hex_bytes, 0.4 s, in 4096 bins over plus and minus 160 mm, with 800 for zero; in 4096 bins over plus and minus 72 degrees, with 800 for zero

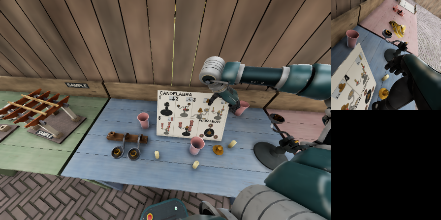R 265 376 381, 2 98 18, 99 1 -16, 81, tips 15 -1 125, 21 94 125, 4 95 125, -12 95 122, -28 96 107. Base. Camera 662, 0 74 68, 100 0 0

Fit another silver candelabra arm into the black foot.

66224B8508477C25CC294800800800800800800800800800800800800800800800800800800
